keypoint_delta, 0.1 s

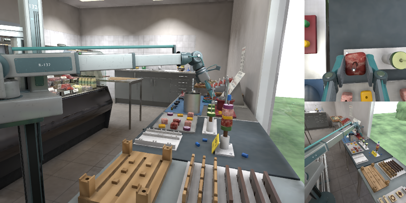R 350 183 1158, 48 87 -14, -29 0 -96, 32. Base. Camera 1167, 1 20 98, 100 -3 0

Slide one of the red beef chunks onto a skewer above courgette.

R500535500504500513496500487 B500500500
